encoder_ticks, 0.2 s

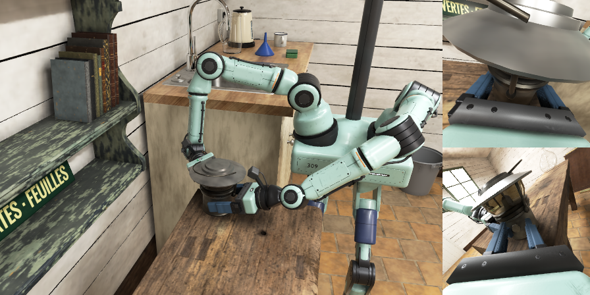R joints 85 49 18 107 -112 -81 -152, 248 -407 800, 84 54 0, 50 -79 -35, 38. L joints -15 82 28 76 68 27 32, 306 -366 785, -12 -96 -26, -99 12 0, 86. Torso joints 292. Camera 1204 -116 1401, -87 -24 -44, -27 96 1
3010,2605,2256,3263,773,1128,319,38,1873,2984,2371,2912,2822,2351,2408,86,292

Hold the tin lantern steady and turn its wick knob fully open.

3011,2605,2255,3261,772,1127,319,38,1873,2984,2371,2912,2822,2351,2408,94,292
